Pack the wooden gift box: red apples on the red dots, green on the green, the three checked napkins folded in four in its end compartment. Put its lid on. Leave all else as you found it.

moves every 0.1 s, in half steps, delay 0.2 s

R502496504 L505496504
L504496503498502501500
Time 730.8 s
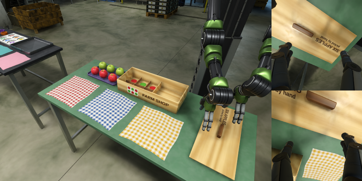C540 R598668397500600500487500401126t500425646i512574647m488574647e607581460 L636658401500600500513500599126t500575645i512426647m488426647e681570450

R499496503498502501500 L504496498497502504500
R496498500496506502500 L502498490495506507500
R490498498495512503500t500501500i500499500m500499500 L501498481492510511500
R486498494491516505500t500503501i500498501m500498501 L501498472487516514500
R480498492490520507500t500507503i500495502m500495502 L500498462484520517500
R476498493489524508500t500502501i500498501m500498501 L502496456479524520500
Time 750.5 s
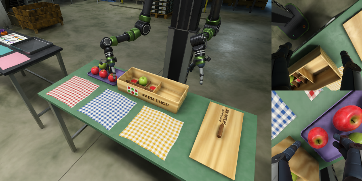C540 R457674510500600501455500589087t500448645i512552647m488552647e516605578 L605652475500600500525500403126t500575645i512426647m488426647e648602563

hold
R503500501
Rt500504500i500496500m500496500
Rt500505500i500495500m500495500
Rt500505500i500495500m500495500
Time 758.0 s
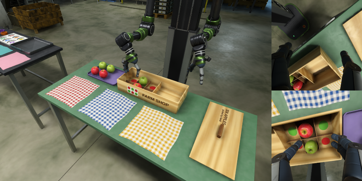C540 R497654488501600498421502561078t500451646i512547647m488547647e525606575 L605652475500600500525500403126t500575645i512426647m488426647e648602564

R421498594497528499500i500502500
R421500594497528499500t500499500
R421500594497528499500t500498500m500502500
R421498594497528499500
R422498596499528498500t500498500i500502500
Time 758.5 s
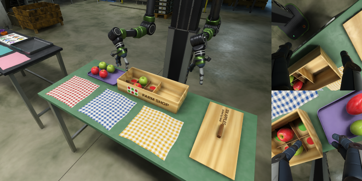C540 R477654511502600495438506578082t500450646i512549647m488549647e527608586 L605652475500600500525500403126t500575645i512426647m488426647e648602563

R422500596499528498500
R421500594498528496500t500498500m500502500
R421502594498528496500t500499500
R423508590498526496500
R439532573499522498500
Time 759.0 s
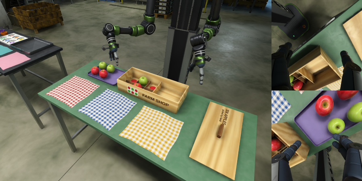C540 R459654532503600492456509589086t500448646i512551647m488551647e527608589 L605652475500600500525500403126t500575645i512426647m488426647e648602563

R457558552500516500500
R478576527
R493582513
R500576504
R503566501
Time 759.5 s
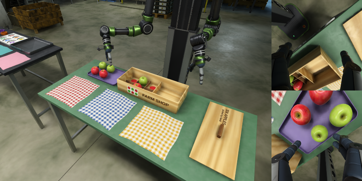C540 R448665544504599490468510594087t500447646i512551647m488552647e523608590 L604652475501600500525500403126t500575645i512426647m488426647e648602563

R503548501
R503532501
hold
hold
hold
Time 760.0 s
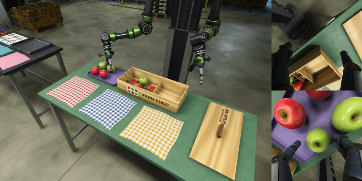C540 R448677544503600491468510594087t500447646i512551647m488552647e522608590 L604652475501600500525500403126t500575645i512426647m488426647e648602563

Rt500504500i500497500m500497500
Ri500496500
Rt500504500i500496500m500496500
Rt500505500i500496500m500496500
Ri500496500m500496500
Rt500505500i500496500m500496500
Rt500505500i500496500m500496500
Rt500505500i500495500m500496500
Rt500505500i500495500m500496500
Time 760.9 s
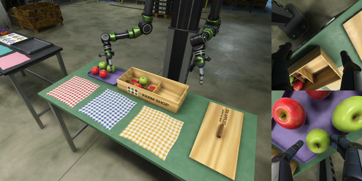C540 R448677544503600491468510594073t500455646i512545647m488546647e522608590 L604652475501600500525500403126t500575645i512426647m488426647e648602563

Rt500505500i500495500m500495500
Rt500505500i500495500m500495500
Rt500505500i500500499m500495500
Rt500501500i500501500m500500499
Rt500505499i500496499m500496499
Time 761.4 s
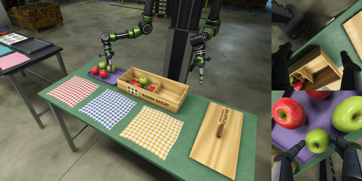C540 R448677544503600491468510594060t500462646i512539647m488540647e522608590 L604652475501600500525500403126t500575645i512426647m488426647e648602563

Rt500510498i500491499m500492499
Rt500514497i500488499m500488499
hold
Rt500513498i500488499m500488499
Rm500488498
hold
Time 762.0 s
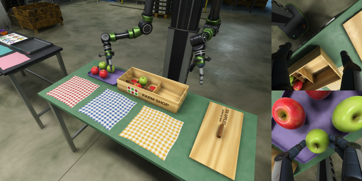C540 R448677544503600491468510594055t500465645i512537647m488538647e522608590 L604652475501600500525500403126t500575645i512426647m488426647e648602563

hold
R501492502
R501482502
R501464502
R503446501
R503424501
R504410500
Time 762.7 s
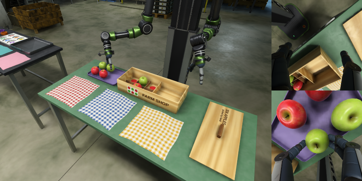C540 R448674544503600491468510594055t500465645i512537647m488538647e523608590 L604652475501600500525500403126t500575645i512426647m488426647e648602563

R510400493
R518402483
R539420463499502498500
R562444442
R579468427500502500500
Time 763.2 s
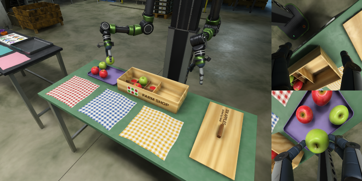C540 R450654543503600491468510594055t500465645i512537647m488538647e524608590 L604652475501600500525500403126t500575645i512426647m488426647e648602563

R588486417500502500500
R588494415
R590498414497504499500
R588498415
R588498415497504499500
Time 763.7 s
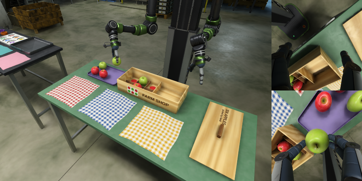C540 R467649525503600491470509595055t500465645i512537647m488538647e532608591 L605652475501600500525500403126t500575645i512426647m488426647e648602563

R588498415
R591500416500502500500
R588500415500502500500
R588498415498504501500
R588498415497504499500
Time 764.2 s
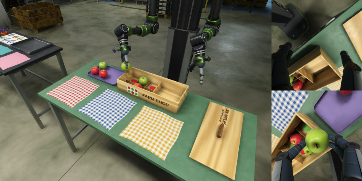C540 R486649506503600491472509596055t500465645i512537647m488538647e535608593 L605652475501600500525500403126t500575645i512426647m488426647e648602563

R588496415
R588496415497502499500
R588498415
R588500415500504500500
R588504417
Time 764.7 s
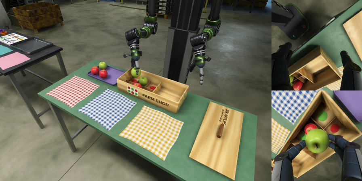C540 R505649487502600491474510596055t500465645i512537647m488538647e533608589 L605652475501600500525500403126t500575645i512426647m488426647e648602563

R577522428
R562544442497502499500
R539566466
R519578485
R505578497
